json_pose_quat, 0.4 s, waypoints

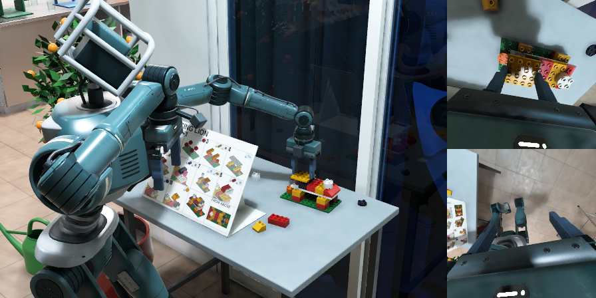R 279 -198 437, 0 0 -100, 1 -100 0, 110. L 507 531 98, 2 1 -100, 91 -40 1, 56. Base. Camera 668 -1256 988, -22 89 -41, 97 23 -3
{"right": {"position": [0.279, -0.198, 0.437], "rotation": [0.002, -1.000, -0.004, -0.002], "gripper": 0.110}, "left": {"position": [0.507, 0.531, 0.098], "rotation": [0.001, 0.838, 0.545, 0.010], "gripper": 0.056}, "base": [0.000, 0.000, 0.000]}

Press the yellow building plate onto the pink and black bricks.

{"right": {"position": [0.279, -0.198, 0.436], "rotation": [0.000, -1.000, 0.000, 0.000]}, "left": {"position": [0.508, 0.531, 0.092], "rotation": [-0.002, 0.836, 0.548, 0.004], "gripper": 0.047}}
